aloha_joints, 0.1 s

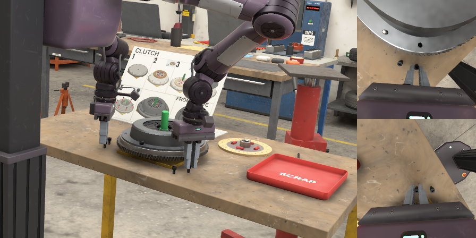R joints 70 62 -113 116 -55 -26 80, 316 -253 831, 0 0 -100, -85 52 -1, 10. L joints 80 18 -123 107 -57 -19 -63, 317 61 830, 0 0 -100, -86 -51 0, 12. Torso joints 824. Base. Camera -870 -909 1296, 83 50 -24, 53 -84 9
[1.393, 0.323, -2.152, 1.868, -0.998, -0.339, -1.107, 0.11, 1.226, 1.081, -1.980, 2.023, -0.964, -0.449, 1.388, 0.09, 0.824, 0.000, 0.000, 0.000]

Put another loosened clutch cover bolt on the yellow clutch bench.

[1.390, 0.322, -2.153, 1.861, -0.993, -0.338, -1.112, 0.00, 1.219, 1.076, -1.981, 2.012, -0.954, -0.450, 1.378, 0.00, 0.824, 0.000, 0.000, 0.000]
